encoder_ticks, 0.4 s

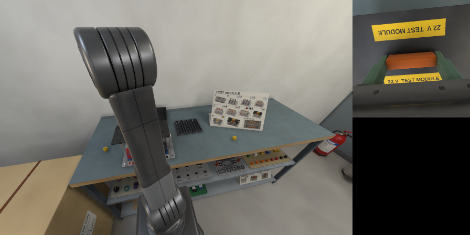R joints -23 19 101 -4 52 25, 468 92 190, 15 0 -99, 0 -100 0, 80. Torso joints 530. Base. Head -11 38. Camera -84 -16 684, 77 -15 -62, -19 -98 0
1783,2263,3202,2003,2638,2336,80,530,0,0,2048,1923,2480

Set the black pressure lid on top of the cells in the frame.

1796,2222,3272,2003,2611,2325,70,530,0,0,2048,1923,2480
